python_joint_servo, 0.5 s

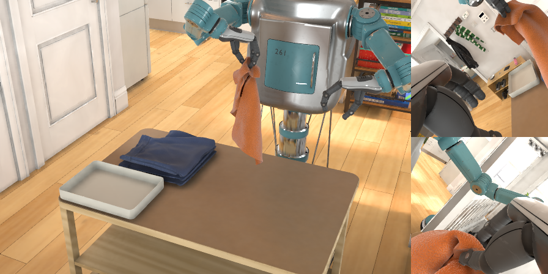R joints 90 9 -46 49 111 -102 -61, 498 -28 1261, -13 25 -96, -36 89 28, 3, tips 21 33 125, 20 55 127, 4 48 124. L joints 68 38 -24 61 100 -88 -57, 579 267 1193, 15 -40 -90, -31 85 -43, 50, tips 15 -14 124, 21 -80 125, 4 -79 126. Torso joints 398. Base. Camera 1956 509 1829, -80 -38 -47, -43 90 0
right.servo_j([1.573, 0.162, -0.805, 0.863, 1.931, -1.785, -1.070])
right.gripper.move(0.003)
right.move_thumb(0.021, 0.033, 0.125)
right.move_index(0.020, 0.055, 0.127)
right.move_middle(0.004, 0.048, 0.124)
left.servo_j([1.187, 0.656, -0.413, 1.071, 1.742, -1.530, -0.997])
left.gripper.move(0.050)
left.move_thumb(0.015, -0.014, 0.124)
left.move_index(0.021, -0.080, 0.125)
left.move_middle(0.004, -0.079, 0.126)
torso.move(0.398)
base.move(0.000, 0.000, 0.000)

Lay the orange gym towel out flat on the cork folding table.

right.servo_j([1.635, 0.156, -0.968, 0.779, 2.174, -1.943, -1.299])
right.gripper.move(0.000)
right.move_thumb(0.017, 0.051, 0.120)
right.move_index(0.020, 0.041, 0.122)
right.move_middle(0.005, 0.046, 0.123)
left.servo_j([1.185, 0.656, -0.413, 1.073, 1.742, -1.530, -0.996])
left.move_thumb(0.015, -0.015, 0.124)
left.move_index(0.021, -0.079, 0.125)
